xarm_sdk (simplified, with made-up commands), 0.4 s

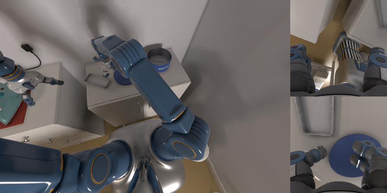R 581 88 894, 5 7 -100, 82 -57 0, 44, tips 0 -33 108, 15 34 110, -15 34 110. L 400 370 1051, 0 0 -100, 48 -88 0, 115, tips 0 72 116, 15 -71 117, -15 -71 117. Camera 40 -17 1468, 43 -13 -90, -28 -96 0
right.set_servo_cartesian([581.4, 88.4, 893.9, -180.0, -5.1, 55.4])
right.set_gripper_position(326)
right.move_thumb(0.0, -32.8, 107.9)
right.move_index(15.1, 33.8, 109.6)
right.move_middle(-15.3, 33.8, 109.9)
left.set_servo_cartesian([400.1, 370.0, 1051.4, 179.8, -0.1, 28.4])
left.set_gripper_position(850)
left.move_thumb(0.0, 72.0, 115.6)
left.move_index(15.2, -70.7, 117.3)
left.move_middle(-15.2, -70.7, 117.3)

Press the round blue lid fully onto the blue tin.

right.set_servo_cartesian([584.8, 29.5, 888.1, -179.7, -2.6, 55.4])
right.set_gripper_position(205)
right.move_thumb(0.0, -22.1, 103.0)
right.move_index(15.1, 24.6, 106.4)
right.move_middle(-15.3, 23.9, 106.6)
left.set_servo_cartesian([400.0, 369.7, 1051.5, 179.9, -0.1, 28.4])
